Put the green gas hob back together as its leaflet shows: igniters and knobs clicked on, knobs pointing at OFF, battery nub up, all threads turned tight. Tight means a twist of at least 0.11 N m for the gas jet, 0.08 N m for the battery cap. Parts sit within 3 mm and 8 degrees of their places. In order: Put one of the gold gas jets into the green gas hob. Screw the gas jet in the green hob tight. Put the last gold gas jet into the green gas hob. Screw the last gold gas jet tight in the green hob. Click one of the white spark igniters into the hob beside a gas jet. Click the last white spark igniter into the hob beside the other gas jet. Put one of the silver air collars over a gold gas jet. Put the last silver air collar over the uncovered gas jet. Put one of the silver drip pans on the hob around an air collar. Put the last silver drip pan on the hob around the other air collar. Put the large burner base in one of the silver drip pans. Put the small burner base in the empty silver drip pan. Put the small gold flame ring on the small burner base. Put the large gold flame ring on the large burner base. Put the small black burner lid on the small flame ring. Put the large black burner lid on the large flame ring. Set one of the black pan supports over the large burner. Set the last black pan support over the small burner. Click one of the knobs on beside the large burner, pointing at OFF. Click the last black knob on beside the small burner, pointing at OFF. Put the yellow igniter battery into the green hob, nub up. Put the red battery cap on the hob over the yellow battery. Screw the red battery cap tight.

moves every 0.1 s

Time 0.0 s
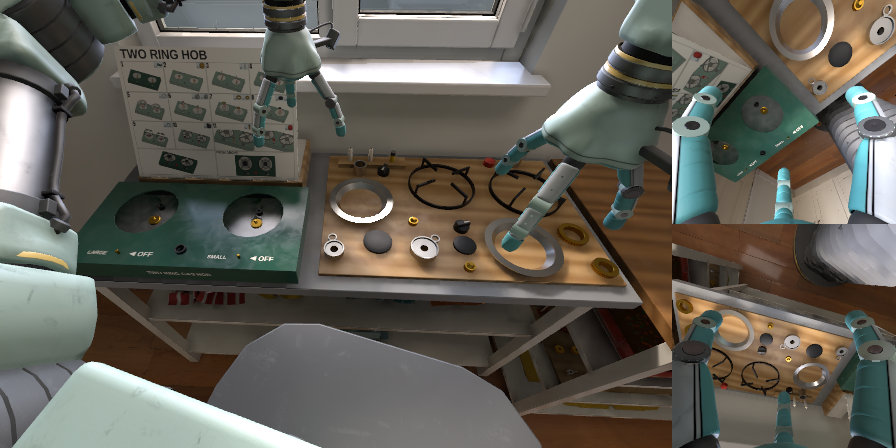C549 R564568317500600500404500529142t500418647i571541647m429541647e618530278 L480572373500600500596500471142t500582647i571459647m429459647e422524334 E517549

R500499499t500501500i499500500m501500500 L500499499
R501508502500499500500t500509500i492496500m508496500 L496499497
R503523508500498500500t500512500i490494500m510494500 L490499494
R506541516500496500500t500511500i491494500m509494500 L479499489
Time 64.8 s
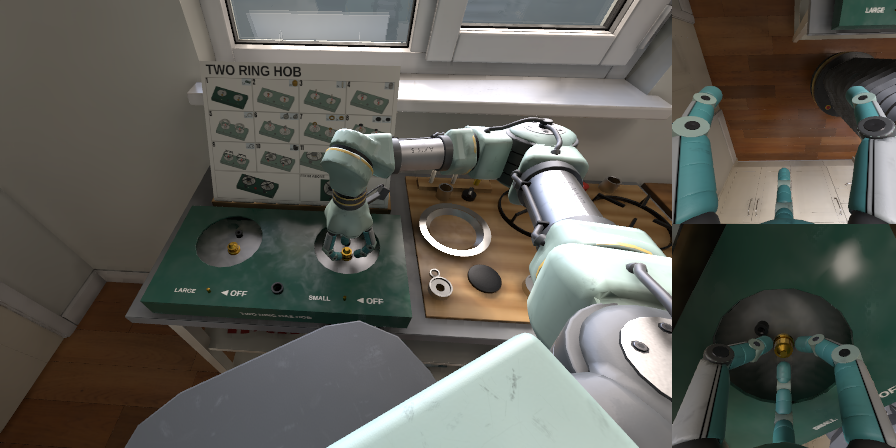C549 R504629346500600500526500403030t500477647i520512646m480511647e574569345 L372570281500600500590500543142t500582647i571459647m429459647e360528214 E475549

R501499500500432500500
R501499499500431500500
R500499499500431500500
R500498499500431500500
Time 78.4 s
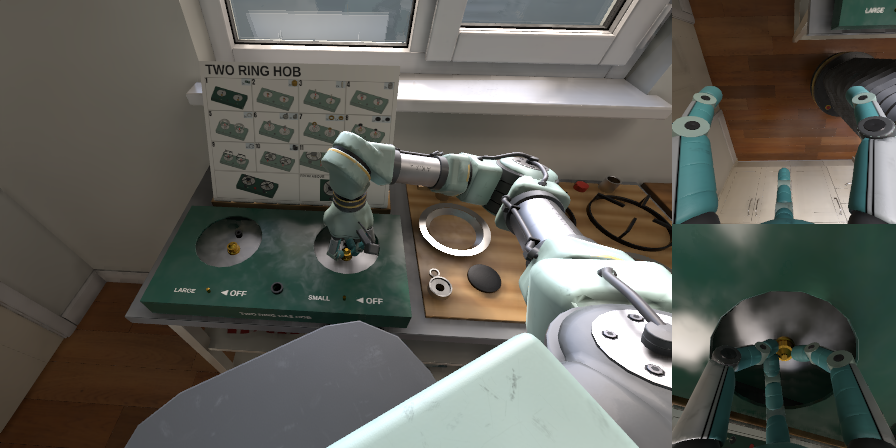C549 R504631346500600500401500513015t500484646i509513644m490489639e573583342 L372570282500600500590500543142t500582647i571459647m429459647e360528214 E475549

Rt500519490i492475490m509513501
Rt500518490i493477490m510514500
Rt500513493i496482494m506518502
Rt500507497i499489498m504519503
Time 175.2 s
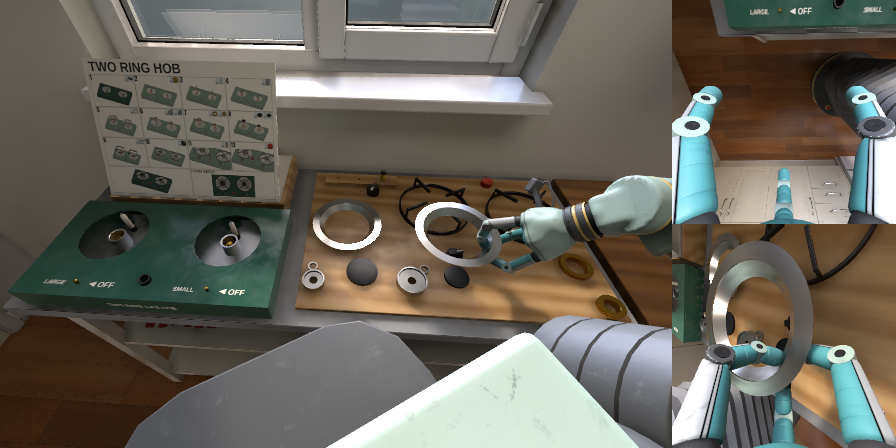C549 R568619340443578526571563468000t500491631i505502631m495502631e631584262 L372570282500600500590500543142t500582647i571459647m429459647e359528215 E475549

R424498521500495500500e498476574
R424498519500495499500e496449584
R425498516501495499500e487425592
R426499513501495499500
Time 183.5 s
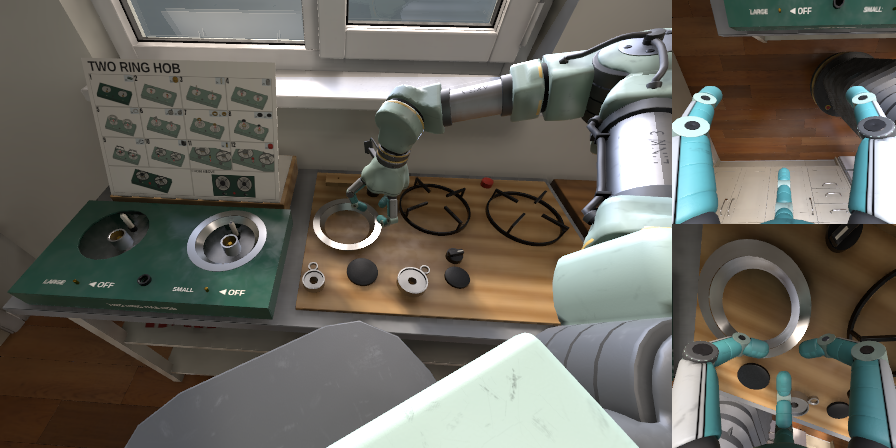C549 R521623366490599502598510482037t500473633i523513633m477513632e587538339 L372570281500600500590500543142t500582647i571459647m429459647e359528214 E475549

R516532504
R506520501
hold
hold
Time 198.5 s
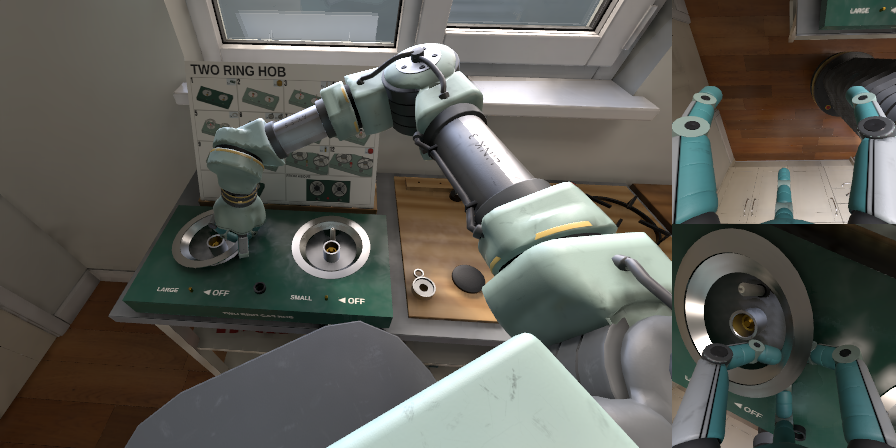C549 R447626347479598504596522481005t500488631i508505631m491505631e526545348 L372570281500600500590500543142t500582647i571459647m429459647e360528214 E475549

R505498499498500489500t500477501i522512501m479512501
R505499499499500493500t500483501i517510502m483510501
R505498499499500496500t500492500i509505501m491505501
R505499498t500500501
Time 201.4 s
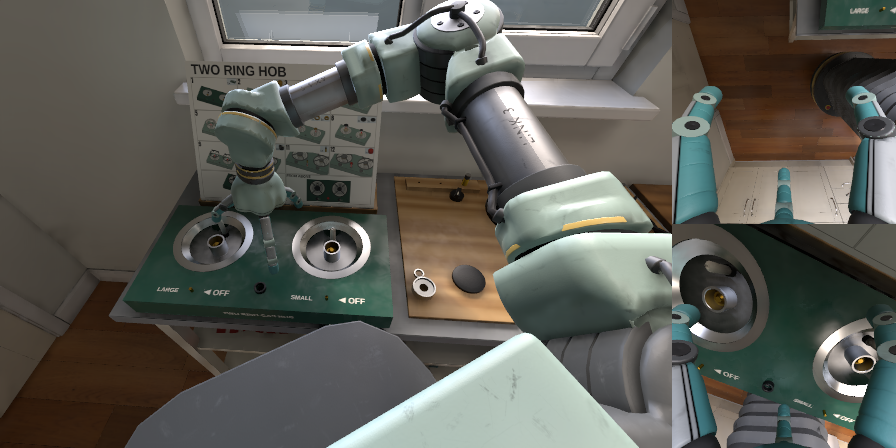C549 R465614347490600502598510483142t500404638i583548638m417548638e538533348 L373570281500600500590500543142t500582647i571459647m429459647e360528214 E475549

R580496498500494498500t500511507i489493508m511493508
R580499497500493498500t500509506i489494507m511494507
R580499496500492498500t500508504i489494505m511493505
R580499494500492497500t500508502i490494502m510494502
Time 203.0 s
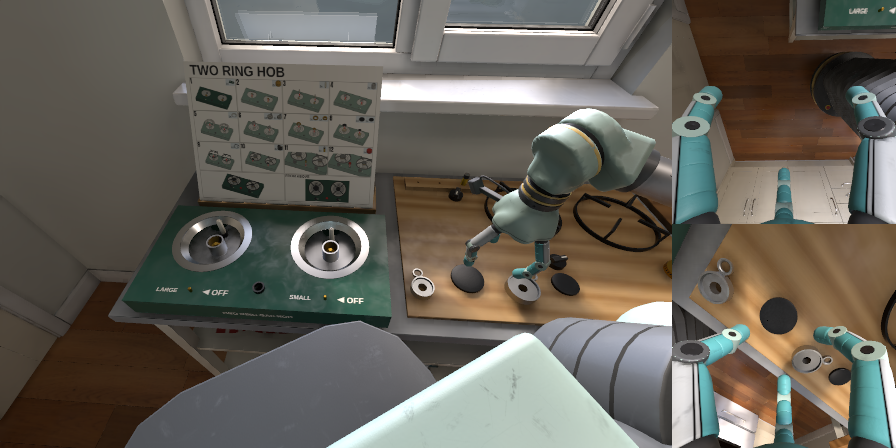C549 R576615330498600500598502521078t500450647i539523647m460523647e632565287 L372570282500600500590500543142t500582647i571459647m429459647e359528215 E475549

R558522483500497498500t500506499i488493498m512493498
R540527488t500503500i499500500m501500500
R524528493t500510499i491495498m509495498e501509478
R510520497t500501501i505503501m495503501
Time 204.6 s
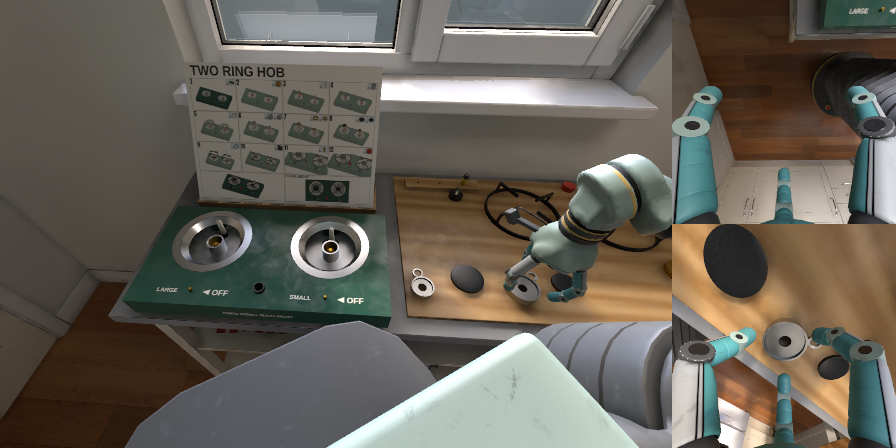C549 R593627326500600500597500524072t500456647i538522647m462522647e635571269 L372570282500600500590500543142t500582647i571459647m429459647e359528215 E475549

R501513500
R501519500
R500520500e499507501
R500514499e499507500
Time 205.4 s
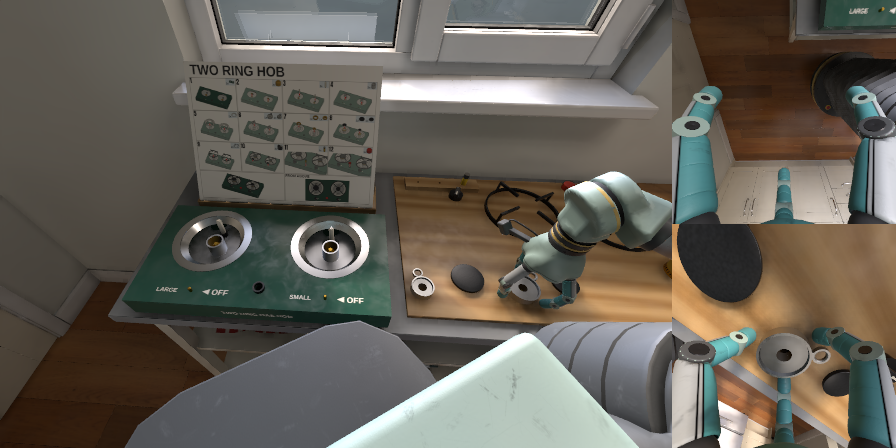C549 R593634326500600500597500525072t500456647i538522647m462522647e634573269 L372570282500600500590500543142t500582647i571459647m429459647e359528215 E475549

Rt500512500i490494500m510494500
Rt500504499i495497499m505497499
Rt500503500i498499500m502499500
Rt500504499i497498499m504497499
Rt500509498i491495498m510494498
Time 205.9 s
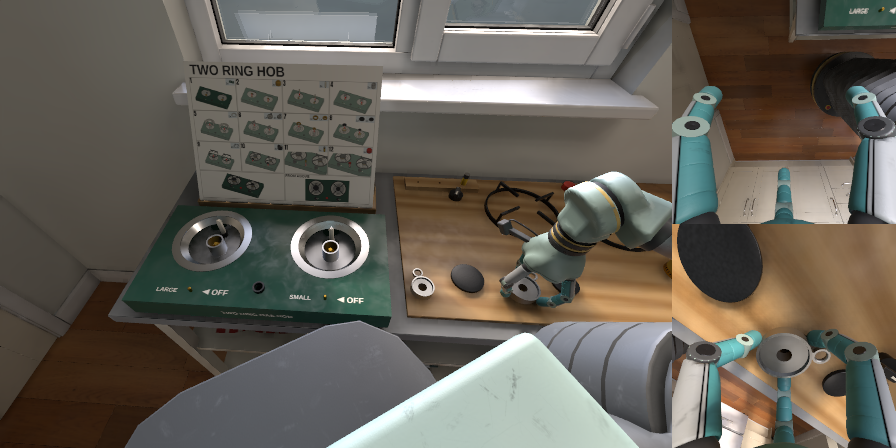C549 R593634326500600500597500525058t500464647i532519647m467519647e634573269 L372570282500600500590500543142t500582647i571459647m429459647e359528215 E475549

Rt500513497i485491496m515491496
Ri485491495m515491495
R500496499t500512497
R498481500
R493464501
R475453507500497500500m515491495e499485529
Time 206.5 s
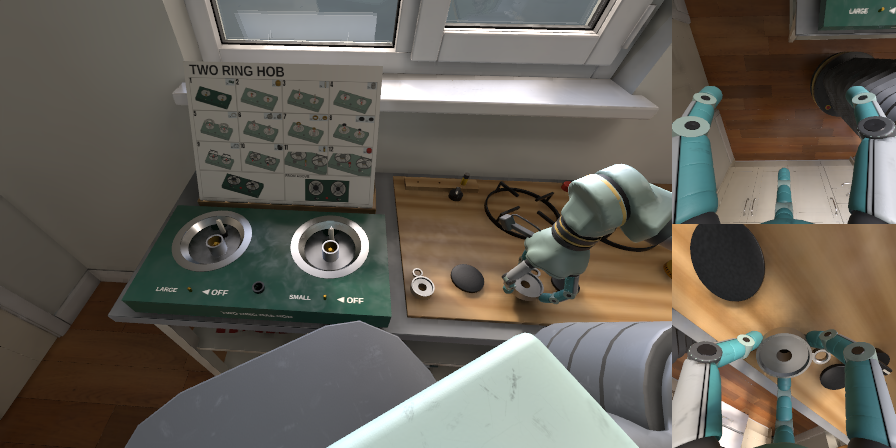C549 R592629326500600500597500525056t500464647i531518646m468519647e634570270 L372570282500600500590500543142t500582647i571459647m429459647e359528215 E475549

R454454512500494500500
R435465518500491500500
R426479520500490500500
R422490521500489500500
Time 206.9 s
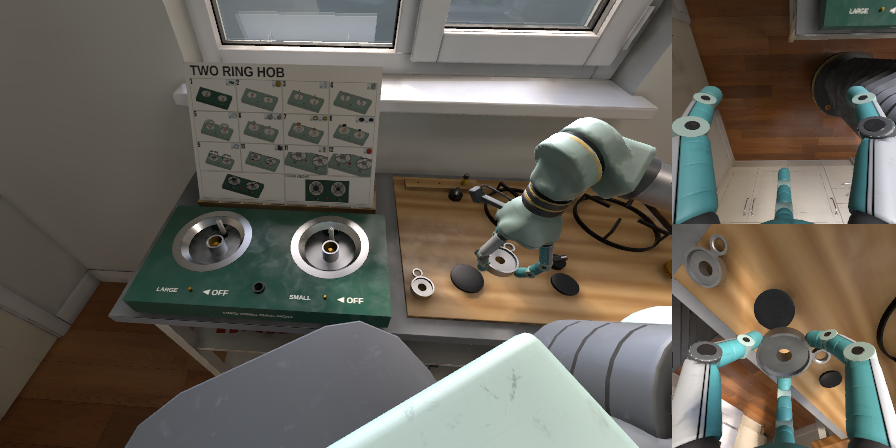C549 R573617332500600500594500534056t500464647i531518646m468519647e630562292 L372570282500600500590500543142t500582647i571459647m429459647e359528215 E475549

R421495520500489500500
R420497519500488501500
R419499517500487501500
R418499517500486501500e425467569
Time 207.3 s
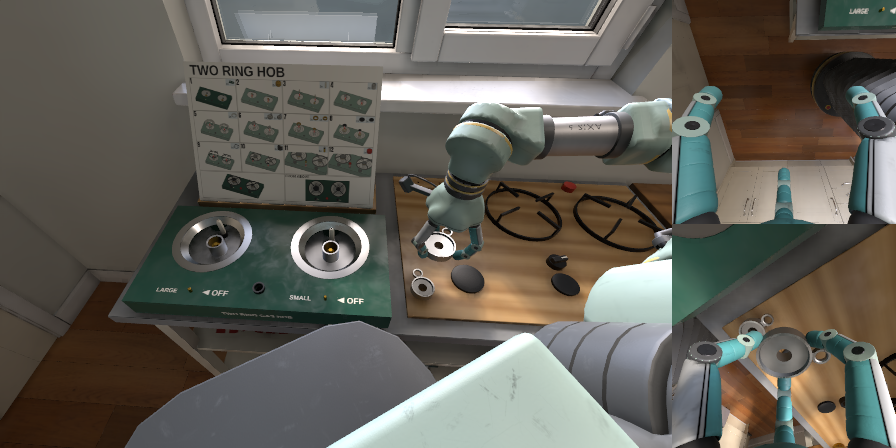C549 R544616339501600500588499547056t500464647i531518646m468519647e611545322 L372570282500600500590500543142t500582647i571459647m429459647e359528215 E475549

R418500515500485501500e420475560
R418499514500485502500e418483550
R418499513500485502500e418490541
R418499512500485502500i486492496m514490496
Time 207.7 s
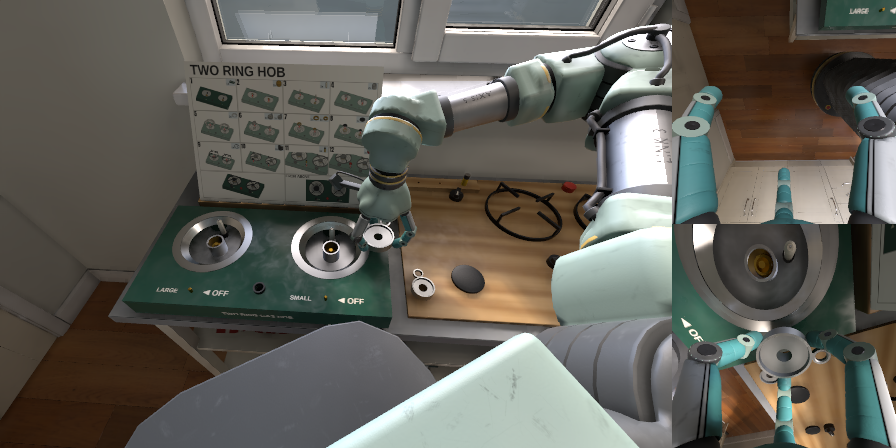C549 R515616344501600500578499563056t500464647i531518646m468519647e582537342 L372570282500600500590500543142t500582647i571459647m429459647e360528214 E475549

R418499511500485501500
R418499509500486501500
R418499507501487501500
R418499506501487501500
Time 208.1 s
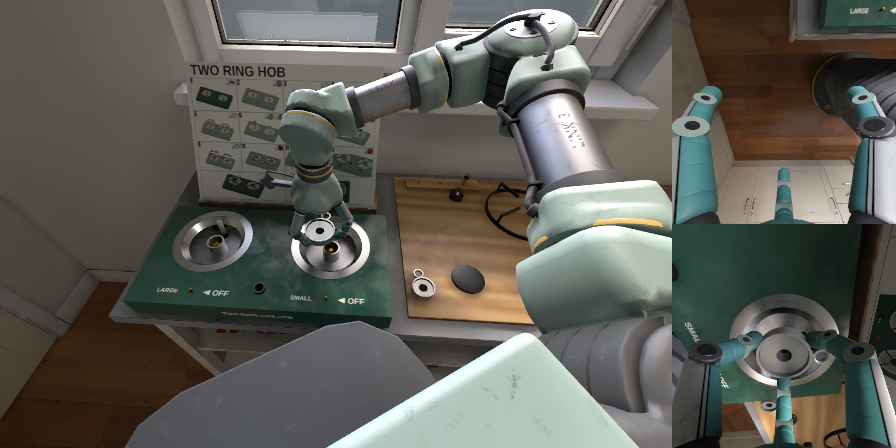C549 R486616348501600500566500575056t500464647i531518646m468518647e553536349 L372570281500600500590500543142t500582647i571459647m429459647e360528214 E475549

R418498505501488501500
R419498504500489501500
R420498502500491501500
R425499502500493501500
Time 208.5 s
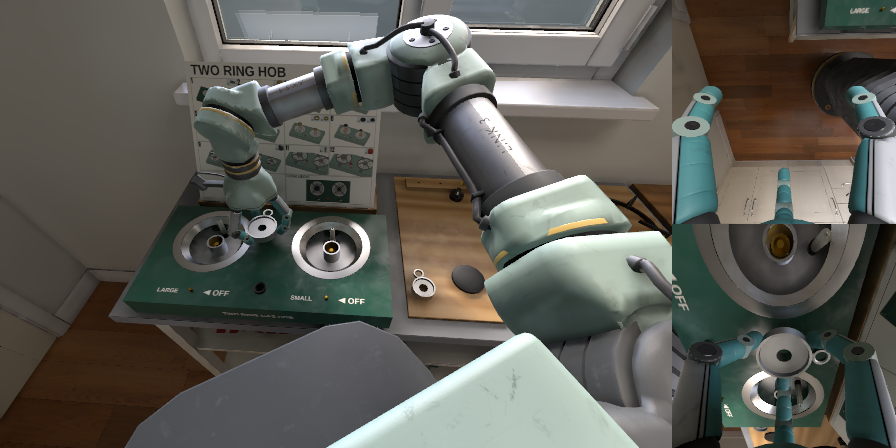C549 R456616349501600499555500584056t500464647i531518646m468518647e524538347 L372571281500600500590500543142t500582647i571459647m429459647e360528214 E475549

R432499502501495501500
R445499502
R459498502
R477498501
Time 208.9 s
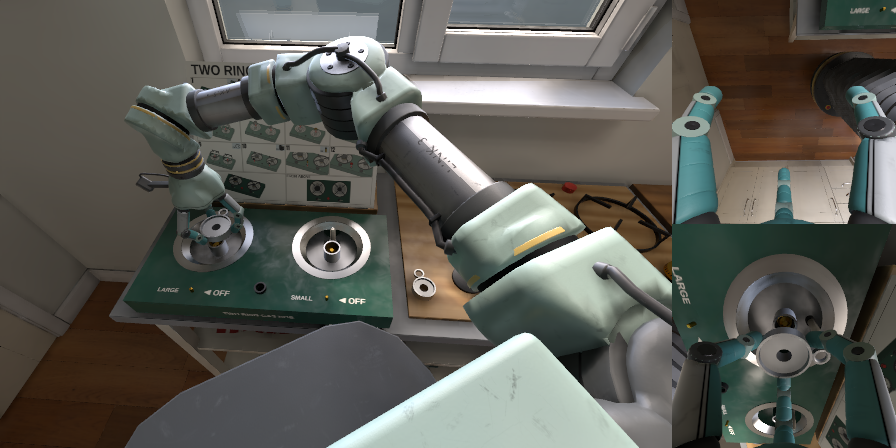C549 R434616350501600500551500586056t500464647i531518646m468518647e502541339 L373571281500600500590500543142t500582647i571459647m429459647e360528214 E475549

hold
hold
hold
R502498500
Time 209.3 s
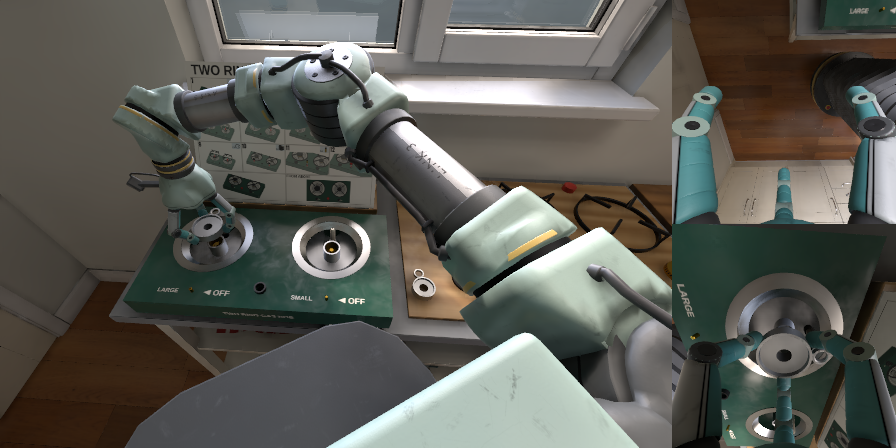C549 R431616350501600500551500586056t500464647i531518646m468518647e500542338 L373570281500600500590500543142t500582647i571459647m429459647e360528214 E475549

hold
hold
hold
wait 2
R502507500
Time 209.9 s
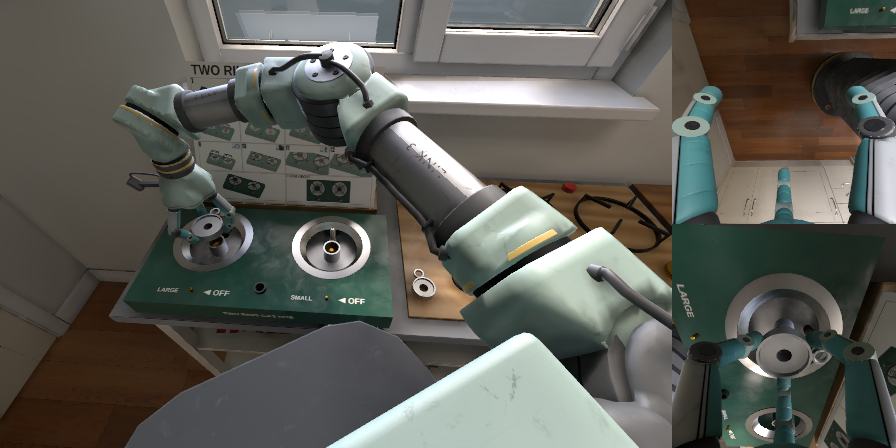C549 R431616350500600500551500586056t500464647i531518646m468518647e500542338 L373570281500600500590500543142t500582647i571459647m429459647e360528214 E475549

R502515500499500500500
R502520500
R502517500
R502515499
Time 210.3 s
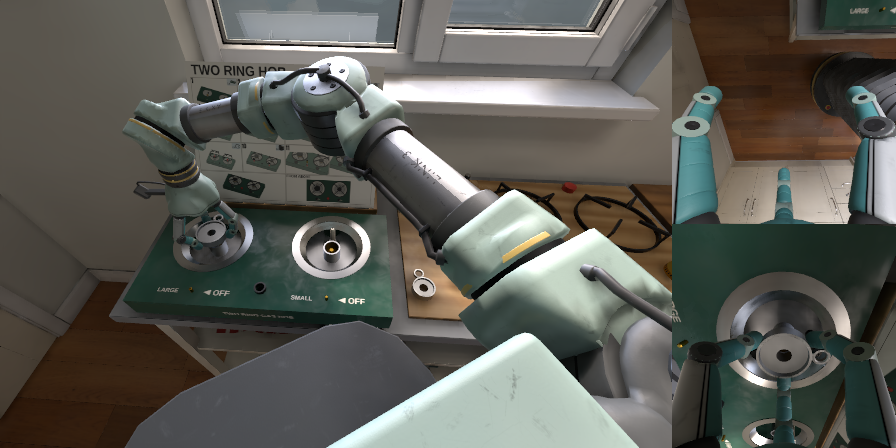C549 R432622350501600499551500586056t500464647i531518646m468518647e499546338 L373571281500600500590500543142t500582647i571459647m429459647e360528214 E475549

R502511499
R502507499
hold
hold
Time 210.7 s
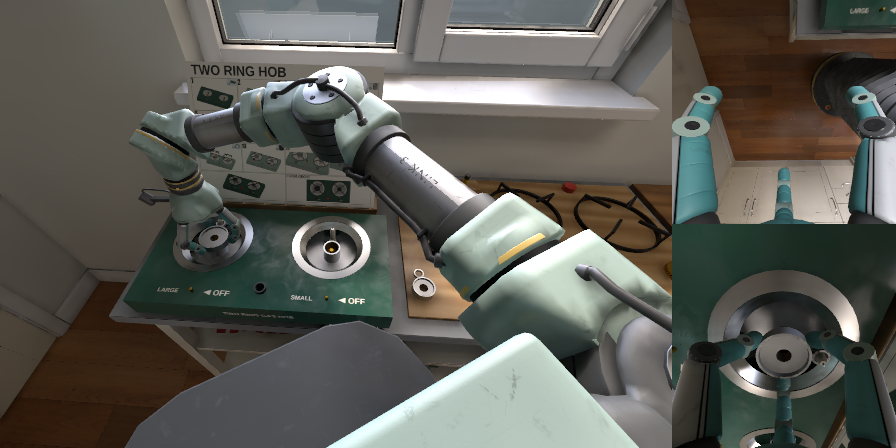C549 R432626350501600499551500586056t500464647i531518646m467518647e499548338 L373570281500600500590500543142t500582647i571459647m429459647e360528214 E475549

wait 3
R503499499
Ri488491496m515491495
hold
hold
Rt500509497i490494497m511493496
R502498499t500503499i496498499m504498499
R502497499t500499500i501500500m499500500
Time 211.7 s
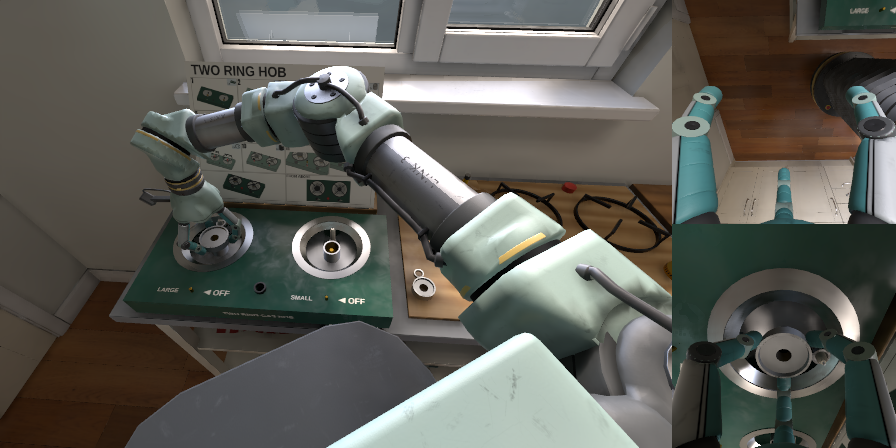C549 R432626350500600499551500586057t500463647i532518646m468519646e499548338 L373570281500600500590500543142t500582647i571459647m429459647e360528214 E475549

R502493499t500498500i502501500m498501500
R503480499t500497500i502502500m497502500
R508467498t500497500i503502500m496502500
R529468494500499500500t500496500i504503500m497502500
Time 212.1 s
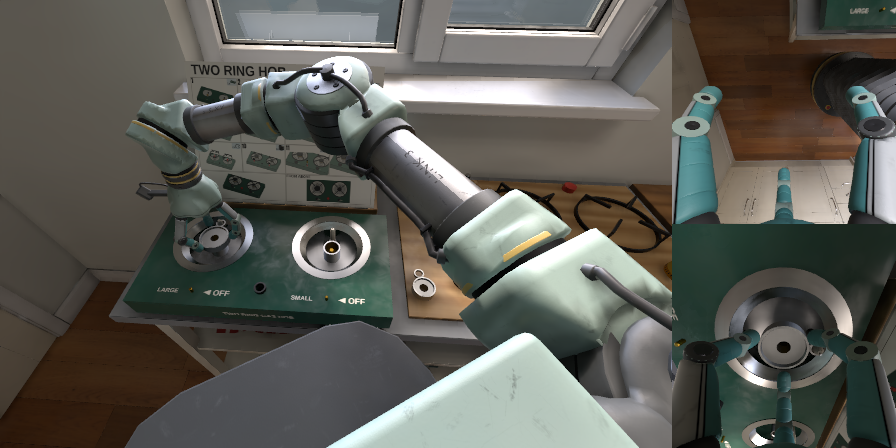C549 R433620350500600499551500586064t500460647i534519647m465520647e501544338 L373571281500600500590500543142t500582647i571459647m429459647e360528214 E475549

R553478490500498500500i503502500
R572490487500497500500
R578495485500496501500
R580498484500495500500
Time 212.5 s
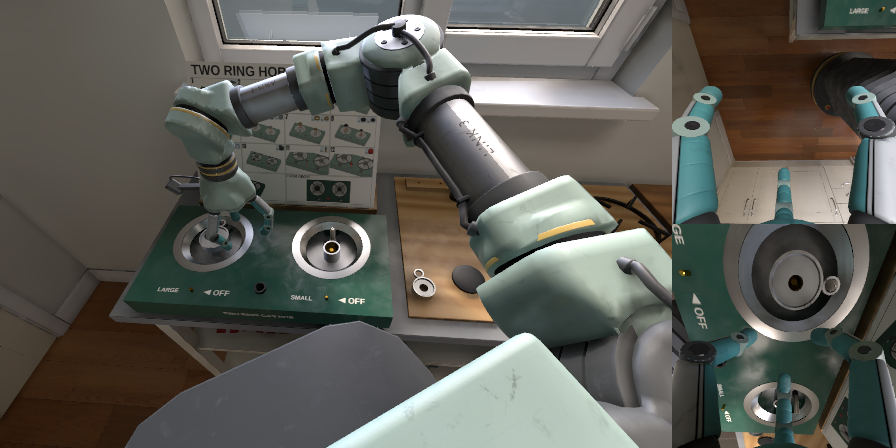C549 R454615346500600500548500588069t500457647i537521647m463521647e522537346 L373570281500600500590500543142t500582647i571459647m429459647e360528214 E475549

R580498484500495500500
R579499484499495499500
R579499485499496500500
R579501485499496499500
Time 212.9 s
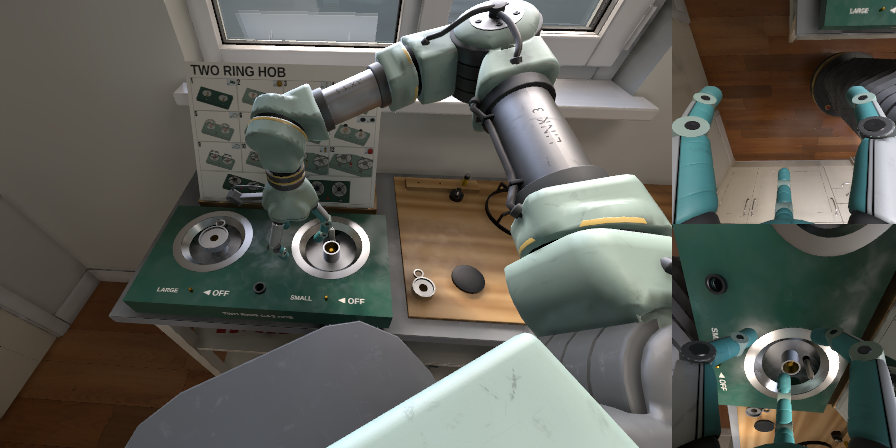C549 R482614341499600500542500591069t500457647i537521647m463521647e549534349 L372570281500600500590500543142t500582647i571459647m429459647e360529214 E475549

R579501485500496500500
R574503485500496499500
R567505486
R552510489
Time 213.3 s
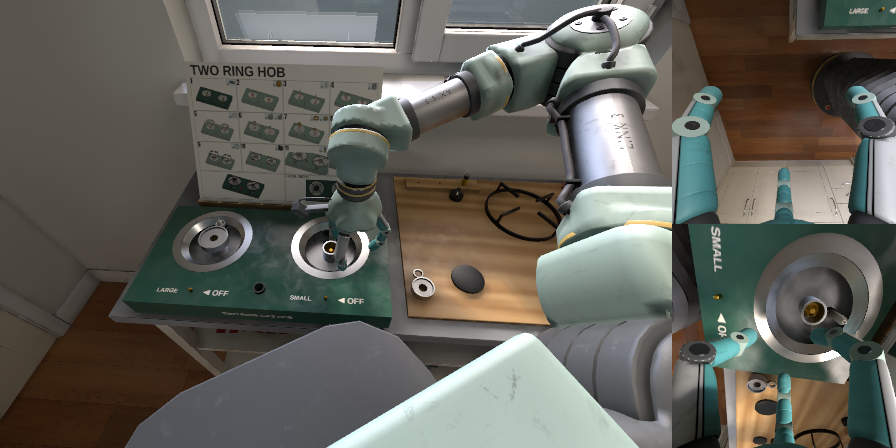C549 R508616336499600500538500592069t500457647i537521647m463521647e575535344 L372570281500600500590500543142t500582647i571459647m429459647e360529214 E475549

R538513492500499499500
R521511496
hold
hold
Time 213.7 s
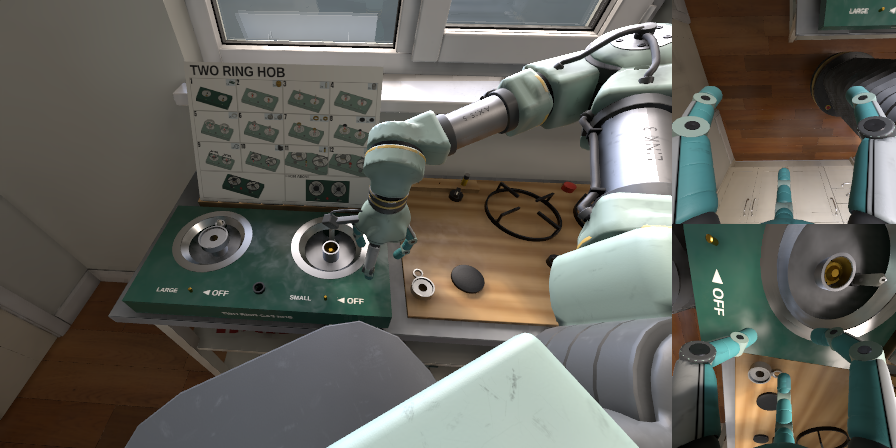C549 R518620334500600500538500593069t500457647i537521647m463521647e584538341 L372570282500600500590500543142t500582647i571459647m429459647e359529214 E475549

hold
hold
R501499499
hold
R501499499 B498498500
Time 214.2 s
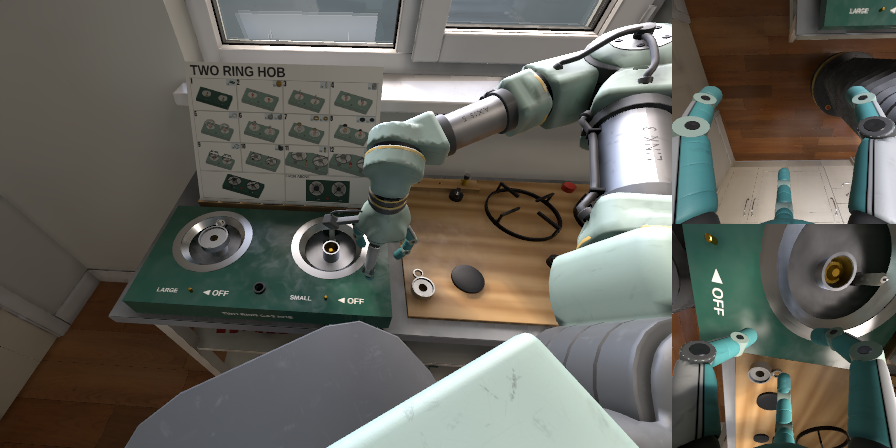C549 R518620334500600500538500593069t500457647i537521647m463521647e584538341 L372570282500600500590500543142t500582647i571459647m429459647e360528214 E475549

B490489500
B478478500
R505498498500500501500 B468468500
B464464500
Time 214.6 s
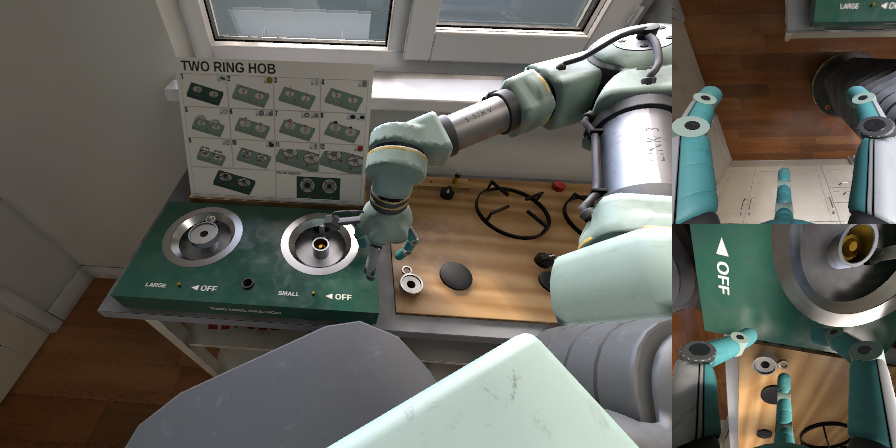C549 R520620334501600500538500593069t500457647i537521647m463521647e588537339 L374571281501600500590499543142t500582647i571459647m429459647e362528213 E475549

B466466500
B474474500
B486486500
hold
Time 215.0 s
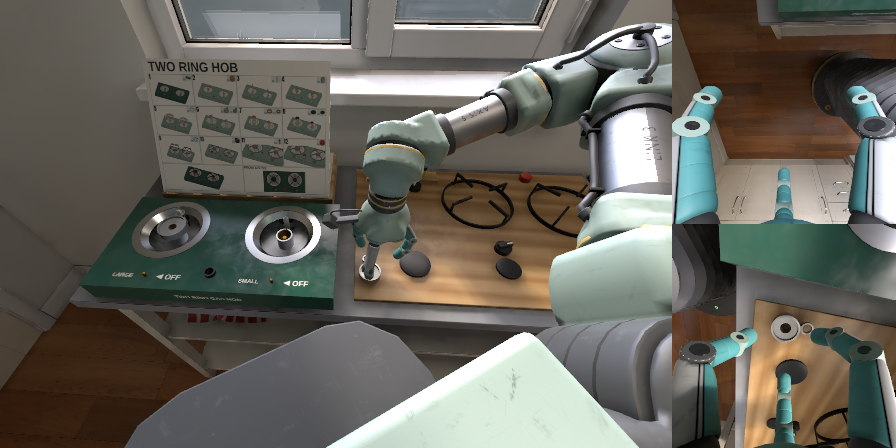C549 R516619335499600500538500593069t500457647i537521647m463521647e580538342 L371569282499600500590501543142t500582647i571459647m429459647e356529216 E475549

hold
hold
hold
hold
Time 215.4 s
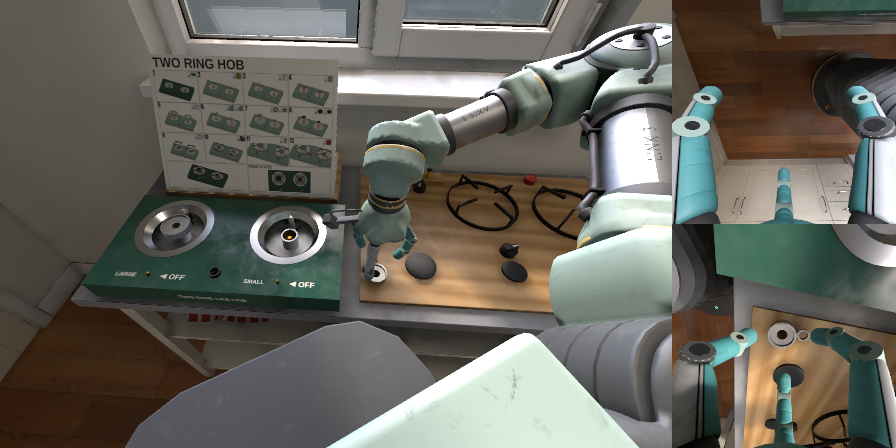C549 R518619334500600500538500593069t500457647i537521647m463521647e586537340 L373571282501600500590500543142t500582647i571459647m429459647e361528214 E475549

hold
hold
hold
hold
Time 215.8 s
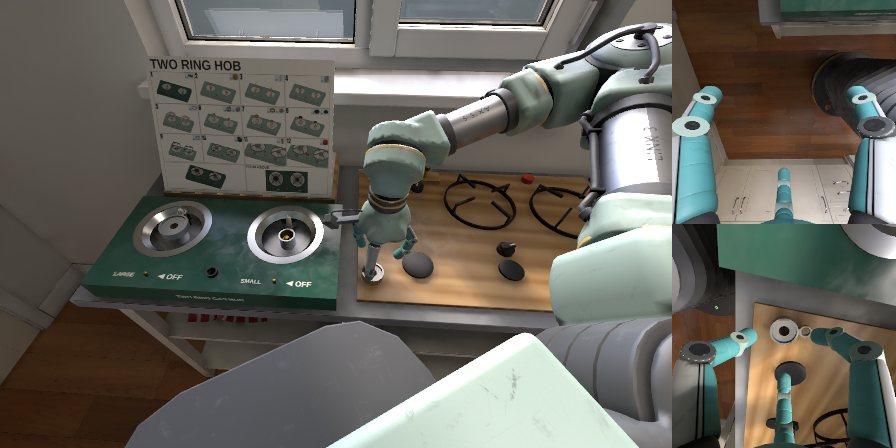C549 R518619334500600500538500593069t500457647i537521647m463521647e584538341 L372570282500600500590500543142t500582647i571459647m429459647e359528214 E475549

hold
hold
hold
hold
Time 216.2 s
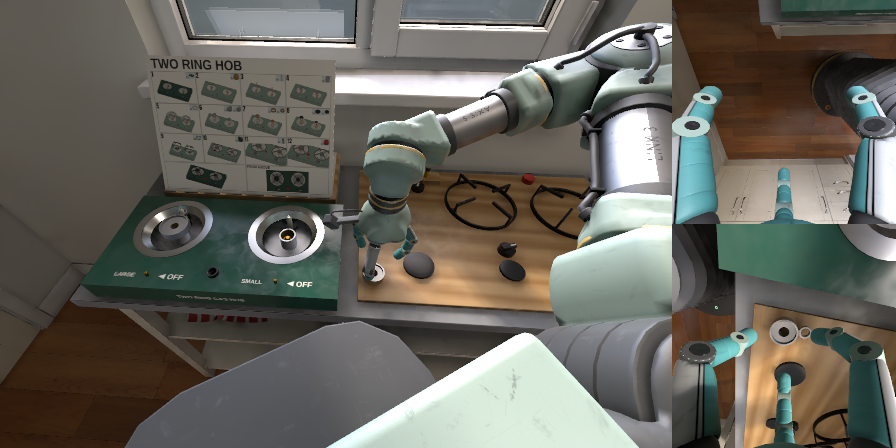C549 R518619334500600500538500593069t500457647i537521647m463521647e584538341 L372570281500600500590500543142t500582647i571459647m429459647e360528214 E475549

hold
hold
hold
R501501499t500501500i499500500m501500500
R501510499t500505500i496498500m504498500
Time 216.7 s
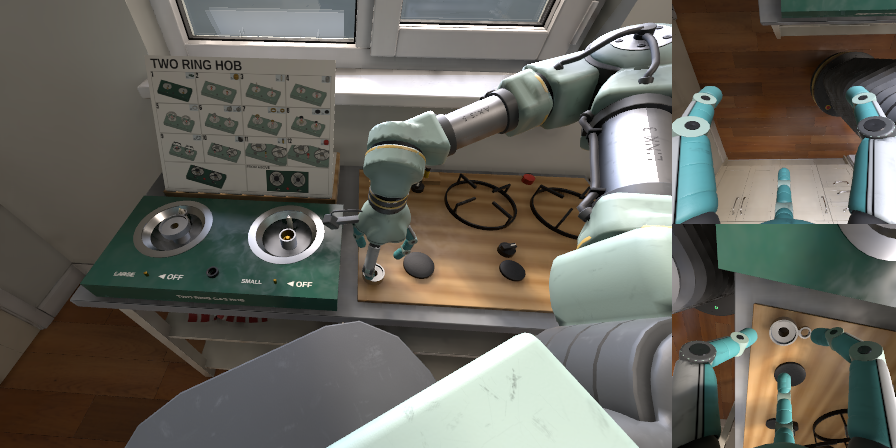C549 R518620334500600500538500593069t500458647i537521647m463521647e584538341 L372570282500600500590500543142t500582647i571459647m429459647e360528214 E475549

R500520499
R500528500t500505500i496497500m504497500
R500529500t500503499i496498499m504498499
R501527499t500507498i492495498m508495498
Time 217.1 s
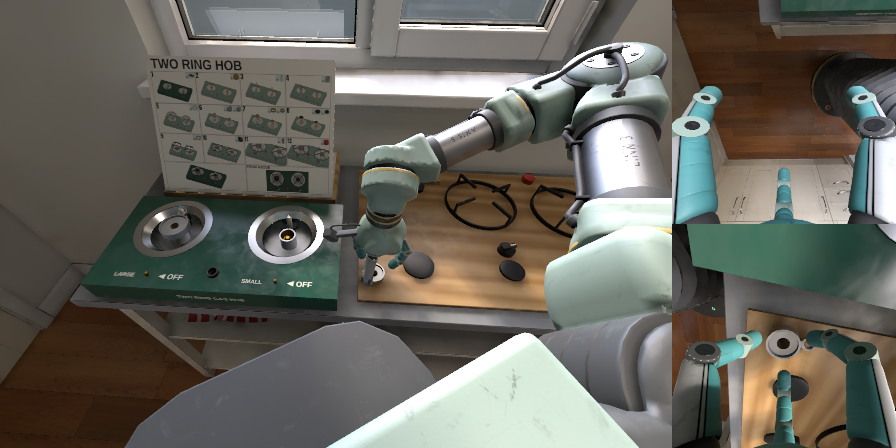C549 R518630334500600500538500593057t500464646i531518646m468518646e582543343 L372570282500600500590500543142t500582647i571459647m429459647e360529214 E475549

R501523499t500502500i498499500m502499500
R501515499t500499501i501501501m499501501
Rt500497501i503502501
hold
